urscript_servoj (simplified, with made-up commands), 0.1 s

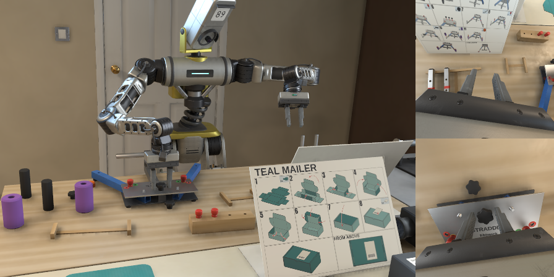R joints 48 36 -48 84 56 -99 29, 495 -245 64, 1 0 -100, 7 -100 0, 43. L joints 77 77 -70 126 71 -69 36, 457 275 253, 57 -15 -81, -26 -97 -1, 36. Torso joints 419. Base. Camera 1925 -550 670, -91 30 -28, 30 95 4
right: servoj([0.8446, 0.6328, -0.8347, 1.4747, 0.9706, -1.7258, 0.5027])
right: rq_move(154)
left: servoj([1.3509, 1.3388, -1.2182, 2.1978, 1.2471, -1.1967, 0.6354])
left: rq_move(171)
set_torso([0.419])
set_base([0.000, 0.000, 0.0000])

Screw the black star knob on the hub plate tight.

right: servoj([0.8849, 0.6582, -0.9054, 1.4735, 1.0187, -1.6923, 0.0203])
set_base([0.000, 0.000, 0.0001])
